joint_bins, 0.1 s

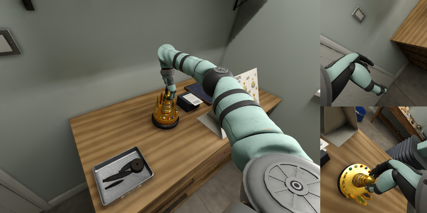R joints 83 58 -76 42 148 -130 -120, 562 -441 184, 34 -6 -94, -92 18 -34, 20, tips 12 22 104, 20 55 105, 5 54 105. L joints 1 128 11 118 123 -51 42, 437 325 339, 0 0 -100, -99 17 0, 46, tips 13 1 104, 13 -80 105, 5 -37 62. Torso joints 274. Base. Head -35 35. Camera 114 -51 593, 61 -47 -63, -57 -82 5

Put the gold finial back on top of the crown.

128 128 128 128 128 128 128 17 128 128 128 128 128 128 128 128 128 128 128 128 128 128 128 128 147 128 128 128 128 128 128 128 128 128 128 128 128 128 128 128
